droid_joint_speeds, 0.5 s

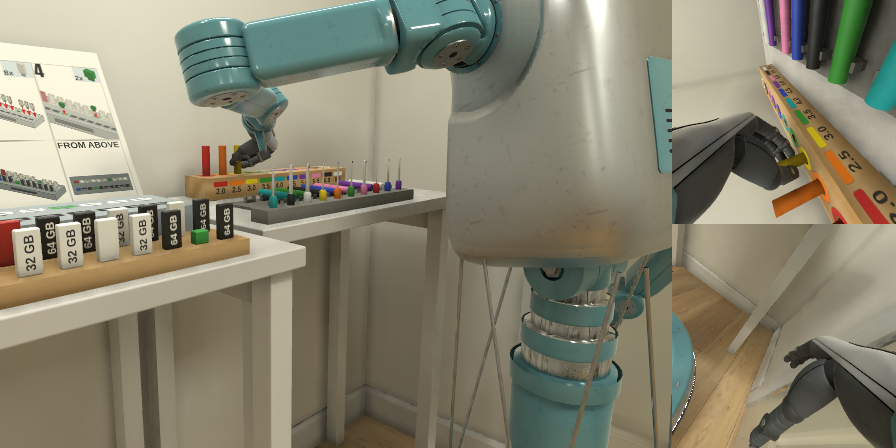R joints -31 10 0 78 -26 4 35, 151 -290 422, 1 0 -100, 100 1 1, 96, tips 15 -12 123, 21 106 124, 4 106 125. L joints 69 69 -70 117 29 -33 -17, 608 290 874, 77 30 -55, -35 94 2, 11, tips 15 -34 124, 23 -60 125, 7 -60 125. Torso joints 198. Base. Camera -417 802 962, 78 -59 -19, -60 -80 2

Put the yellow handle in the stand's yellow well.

[0.00, 0.00, 0.00, 0.00, 0.00, 0.00, 0.00, 0.00, 0.000, 0.000, 0.000, 0.000, 0.000, 0.000, 0.000, 0.000, 0.000, 0.00, 0.00, 0.00, 0.00, 0.00, 0.00, 0.00, 0.80, -0.001, 0.015, 0.002, 0.000, -0.008, 0.000, 0.000, -0.012, 0.002, 0.000, 0.000, 0.000, 0.000]
